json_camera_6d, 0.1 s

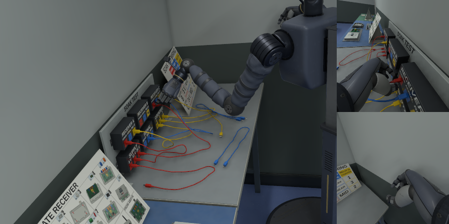R 616 -486 2129, -53 71 47, -10 -60 79, 13, tips 15 27 124, 15 66 126, 6 44 74, -10 40 66, -22 39 59. L -48 -54 1906, -52 66 54, 26 -48 84, 11, tips 15 -28 124, 15 -65 126, 6 -43 74, -10 -40 66, -22 -39 59. Base. Camera 953, -15 -89 -43
{"right": {"position": [0.616, -0.486, 2.129], "rotation": [-0.842, -0.372, -0.391, -0.102, -0.601, 0.792], "gripper": 0.013, "thumb": [0.015, 0.027, 0.124], "index": [0.015, 0.066, 0.126], "middle": [0.006, 0.044, 0.074], "ring": [-0.010, 0.040, 0.066], "little": [-0.022, 0.039, 0.059]}, "left": {"position": [-0.048, -0.054, 1.906], "rotation": [-0.812, -0.579, -0.074, 0.263, -0.476, 0.839], "gripper": 0.011, "thumb": [0.015, -0.028, 0.124], "index": [0.015, -0.065, 0.126], "middle": [0.006, -0.043, 0.074], "ring": [-0.010, -0.040, 0.066], "little": [-0.022, -0.039, 0.059]}, "base": [0.000, 0.000, 0.000]}

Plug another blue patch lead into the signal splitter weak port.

{"right": {"position": [0.616, -0.486, 2.129], "rotation": [-0.841, -0.373, -0.391, -0.102, -0.602, 0.792], "gripper": 0.013, "thumb": [0.015, 0.027, 0.124], "index": [0.015, 0.067, 0.125], "middle": [0.007, 0.044, 0.074], "ring": [-0.010, 0.040, 0.066], "little": [-0.021, 0.039, 0.059]}, "left": {"position": [-0.041, -0.072, 1.893], "rotation": [-0.777, -0.629, 0.025, 0.395, -0.456, 0.797], "gripper": 0.011, "thumb": [0.015, -0.028, 0.124], "index": [0.015, -0.064, 0.126], "middle": [0.006, -0.043, 0.074], "ring": [-0.010, -0.040, 0.066], "little": [-0.022, -0.039, 0.059]}, "base": [0.000, 0.000, 0.000]}
